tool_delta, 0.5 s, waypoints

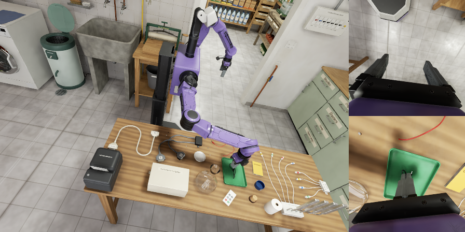R 503 906 506, -1 100 0, 94 1 35, 1. L 569 825 1389, 0 100 0, 11 0 99, 94. Base. Camera 1790, 11 72 68, 99 -16 0

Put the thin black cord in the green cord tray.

R501500521500500500499 L500500500 B500500500
